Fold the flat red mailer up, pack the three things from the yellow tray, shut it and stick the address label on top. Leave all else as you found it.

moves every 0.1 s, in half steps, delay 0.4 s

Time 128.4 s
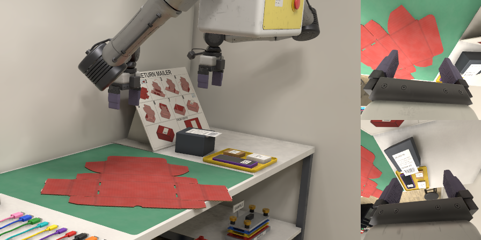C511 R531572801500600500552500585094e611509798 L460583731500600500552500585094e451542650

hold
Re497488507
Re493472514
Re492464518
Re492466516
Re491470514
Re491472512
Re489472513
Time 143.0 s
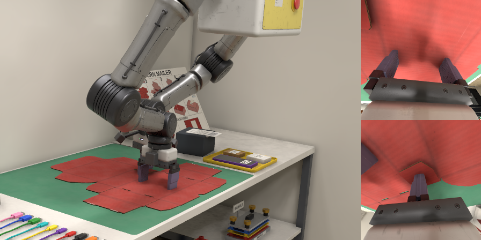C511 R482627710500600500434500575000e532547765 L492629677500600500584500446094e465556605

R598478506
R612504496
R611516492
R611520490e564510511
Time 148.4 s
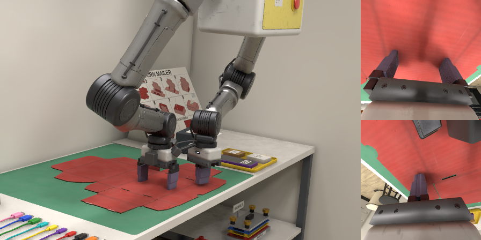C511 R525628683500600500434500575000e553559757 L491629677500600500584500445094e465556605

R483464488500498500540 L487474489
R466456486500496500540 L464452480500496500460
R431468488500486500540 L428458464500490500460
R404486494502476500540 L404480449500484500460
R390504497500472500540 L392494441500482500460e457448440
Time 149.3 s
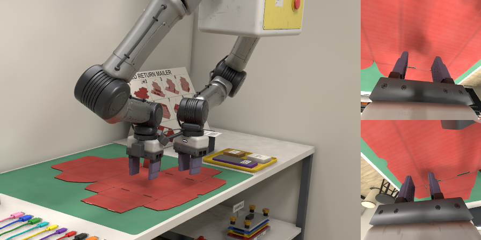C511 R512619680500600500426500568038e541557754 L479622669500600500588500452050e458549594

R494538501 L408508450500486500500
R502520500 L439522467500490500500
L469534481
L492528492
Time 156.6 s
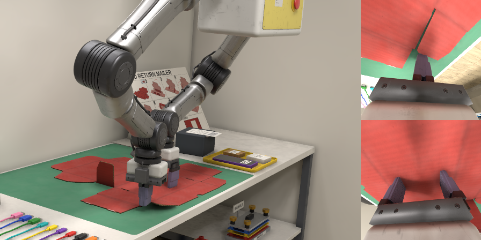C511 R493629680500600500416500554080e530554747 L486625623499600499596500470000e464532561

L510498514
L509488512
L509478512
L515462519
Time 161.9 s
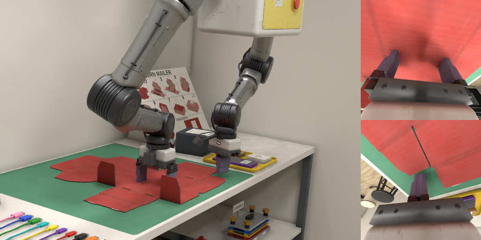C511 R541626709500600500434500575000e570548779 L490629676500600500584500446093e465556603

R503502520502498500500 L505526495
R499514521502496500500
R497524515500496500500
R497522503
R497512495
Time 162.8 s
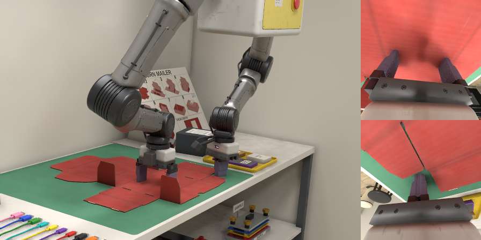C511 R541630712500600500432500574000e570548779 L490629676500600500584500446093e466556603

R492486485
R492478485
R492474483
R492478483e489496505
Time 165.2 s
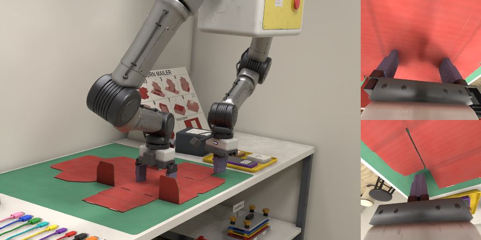C511 R540626709501600502432500574000e568548778 L490629675500600500584500445094e465556603

R497510495
R493506489
R490504484
R490500482
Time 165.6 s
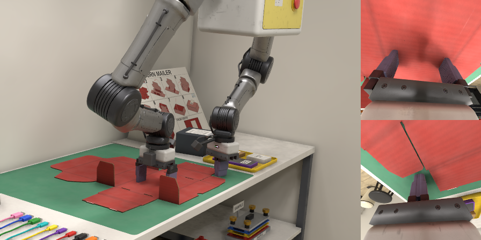C511 R540630711500600500433500574000e570548779 L490629675500600500584500445094e465556603

R495494489
R495488489
R495482489
R495486489
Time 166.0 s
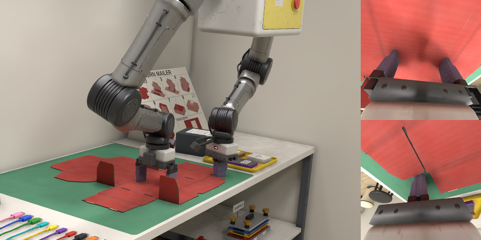C511 R540630710501600501433500574000e569549777 L490629675500600500584500445094e465555602

hold
hold
R493492487e490498502
R492484485
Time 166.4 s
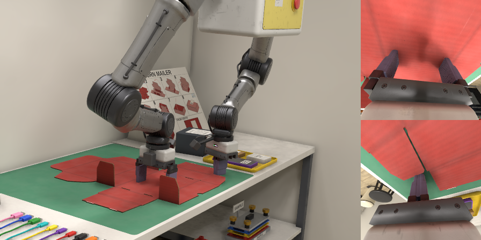C511 R540628710501600502433499574000e569549777 L490629675500600500584500445094e465556602

R490476482
R489472478
R486470475
R482472469
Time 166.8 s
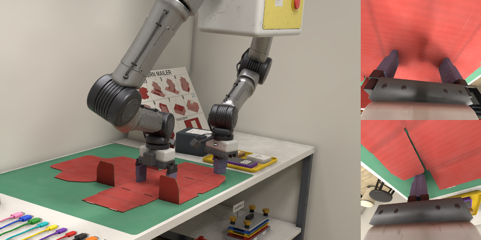C511 R540627709501600502433499574000e568549778 L490629675500600500584500445094e465556602

R480476470 L502526500
R480482468
R477488464
R477494462
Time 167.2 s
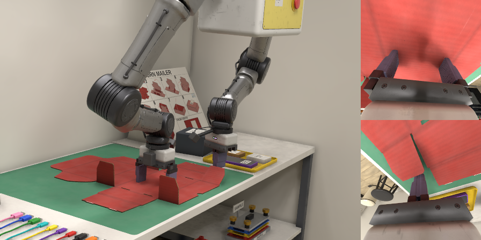C511 R538621707501600502433499574000e567548778 L490629675500600500584500445094e465555602

R473498455
R469504448e459524456
R467522446e459524448
R468540452e467524446
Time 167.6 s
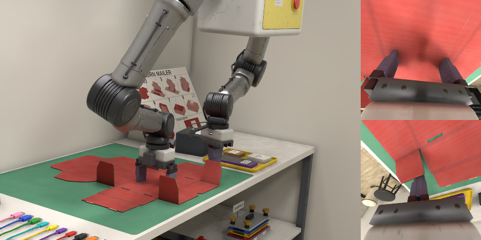C511 R534617700500600500433500574000e564551775 L490629675500600500584500445094e465556603

R480546466e481518455
R490540482e491512471
R496526493e497506486
R500514498
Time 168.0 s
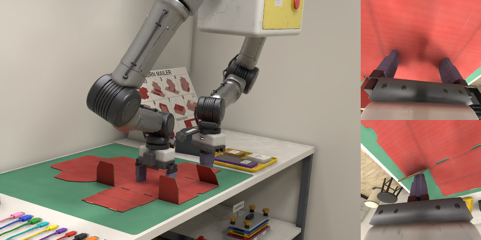C511 R527620689500600500433500574000e556556765 L490629675500600500584500445094e465556603

R502506501
hold
hold
R503502503500500500540 L502512500500500500460
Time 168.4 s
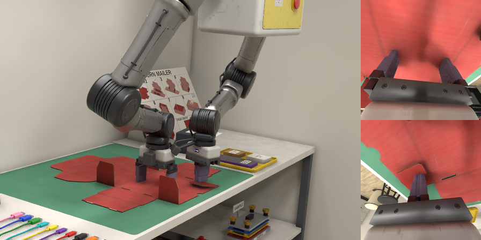C511 R524627685500600500433500574000e553559758 L490629675500600500584500445094e465556603

R503502503500500500540 L502496500500500500460
R503502503500500500540 L501472494500498500460
R502500501500500500540 L497446488
R500490498500500500540 L495420479500498500460
R495478495500500498540 L498406466500498500460
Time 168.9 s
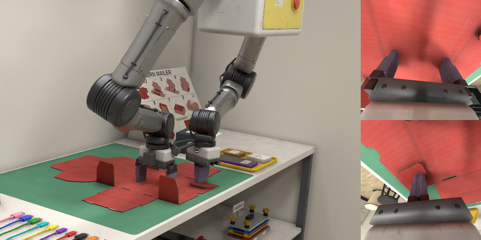C511 R524628685500600500433500574000e553559758 L490629675500600500584500445094e465556603

R479460491500498500540 L513422433500498500460
R460450487500492500540 L526450403500498500460
R425464487500480500537 L543478385498500499460
R393488492500472500500 L550496383498500499460
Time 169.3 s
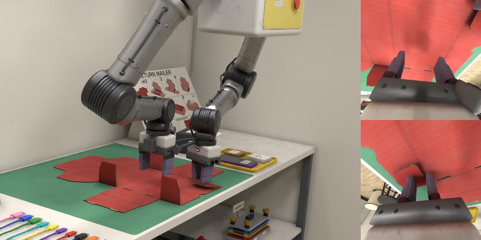C511 R524626685500600500433500574030e553559758 L490616672500600501584500446063e462553598

R382510497502470500500 L560508395
R394524496502472500500e421478469 L568512412500500500500e531480439
R436542497500482500500e452488472 L565512435e526490461
R472556503500492500500 L548508460
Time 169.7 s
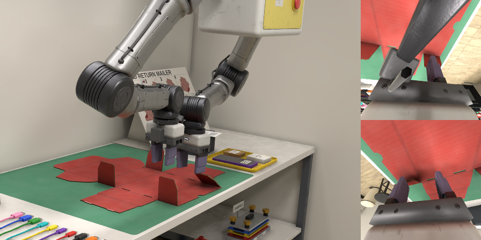C511 R512618682500600500426500567066e546557757 L497606652500600500585500447027e462546582

R497554503 L528504481
R500540500
R500522500 L498502499
hold
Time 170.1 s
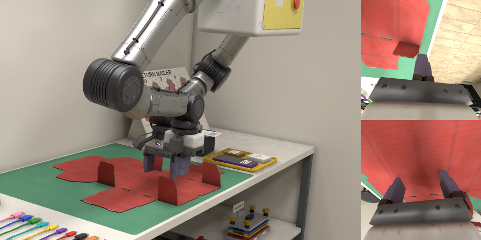C511 R494624681500600500416500554080e530553751 L510608635500600500585500447000e468541568

R500518500500500500500
hold
hold
hold
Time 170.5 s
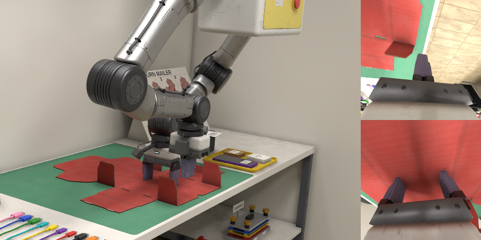C511 R494629681500600500415500553080e531554748 L512609634500600500585500447000e470541567

hold
L498498499
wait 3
R500520500 L496506493500502500500
R500522500 L495514489500504500500
L490528486500504500500
L489540486500506500500
L489542490
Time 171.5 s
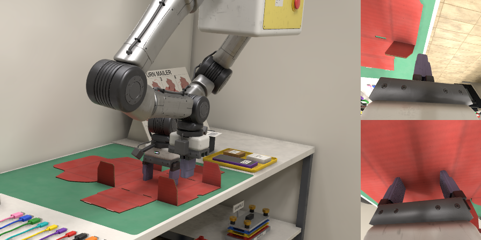C511 R494629681500600500415500553080e531554748 L512609634500600500585500447000e470541567

L491536498
L485520508
L478504513
L475486514
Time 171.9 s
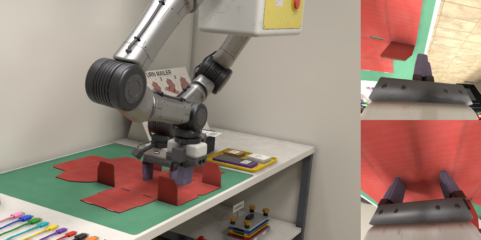C511 R494629681500600500415500553080e531554748 L510615632500600500583500444000e469540566

L471476515
L462472521
L455474527
R498500499500500500500 L498500499500500500500
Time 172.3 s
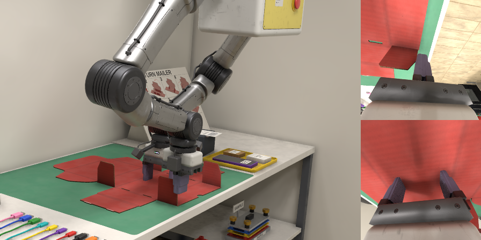C511 R494629681500600500415500553080e531554748 L508619633501600500583500444000e469541568

L516512488
hold
hold
hold
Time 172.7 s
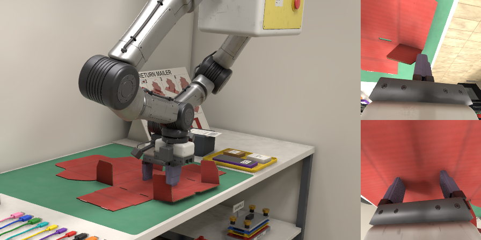C511 R493629681500600500416500554080e531554748 L502614637501600499582499443000e465540569

hold
R500490500
R498480499499500502500 L501502498500502500500
R489474488490502509500 L501502494500504500500
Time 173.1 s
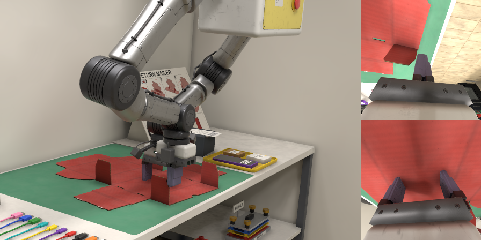C511 R493629681500600500416500554080e531555748 L504615635501600499582499443000e466540568

R480476476479506515500 L504504489500506502500
R470484460468508522500 L503508487500508502500
R464492453463510527500 L503512485500508502500
R462498453463510527500 L500516490500506500500
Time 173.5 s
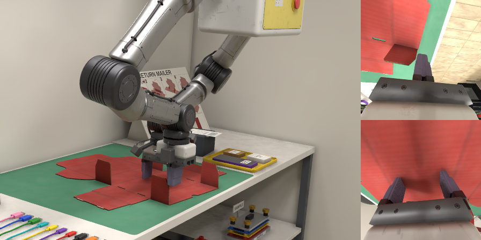C511 R493627681499600499416500554080e530554749 L504615635501600500582499443000e466540568

R465500457465510527500 L498518492500504500500
R474508467472506521500 L498518499
R485520479482504512500 L500514500
R491528490491502506500 L499508502
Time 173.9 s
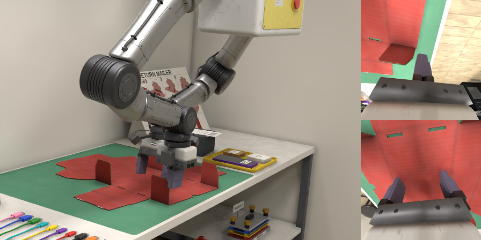C511 R487623674484597479419499558080e534555751 L504617632500600500579500439000e467539567

R495530497
R500520500
R502520500
hold
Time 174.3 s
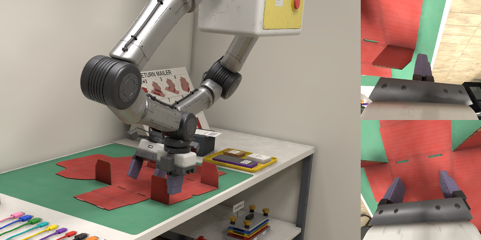C511 R482625667470587462422500563080e539558748 L504620632500600500578500437000e467540567

hold
hold
hold
L501498498
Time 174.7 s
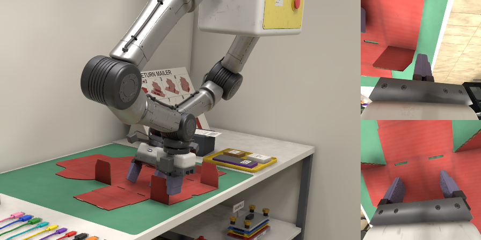C511 R481627666468586461422500563080e540559747 L504620632500600500578500437000e467540568

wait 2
L502500500
hold
L500500500
R502522500 L490500502500502500500
R502524500 L483498506
L481496509
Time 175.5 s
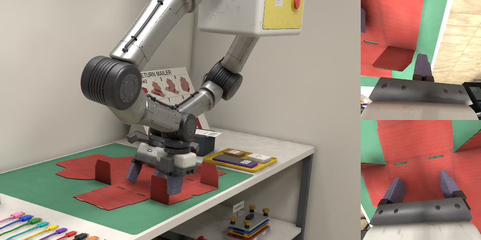C511 R481627666468586461422500563080e540559747 L504620632500600500578500437000e467540568

L485494508
L486490510
L482486512
L481486515
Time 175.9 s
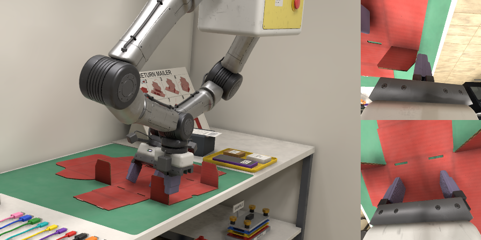C511 R481627666468586461422500563080e540559747 L502620633500600500577500437000e466540568

L477486516
L476486518
L474486521
L479492515
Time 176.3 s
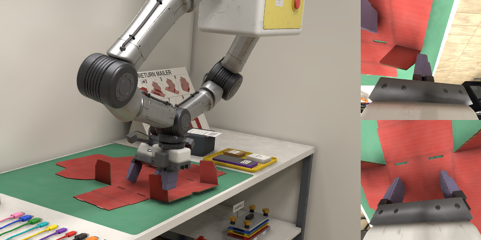C511 R481627666468586461422500563080e539559747 L500618634501600499577499437000e465539569

L486500510
hold
hold
L481498515
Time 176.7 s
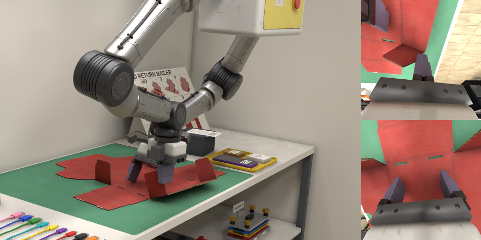C511 R481627666468586461422500563080e539559747 L497614637501600499577499437000e463538569

L471492523
L464492529
L463498527
L463502527
L463506527
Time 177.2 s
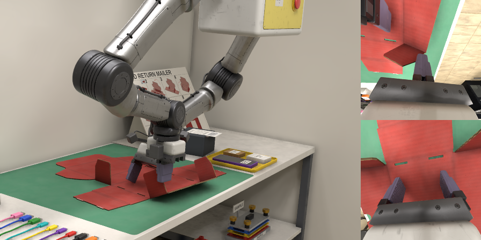C511 R481627666468586461422500563080e539559747 L497613638501600499577499437000e462538570

L467512526
L469516524
L474520521e487504522
L477520516
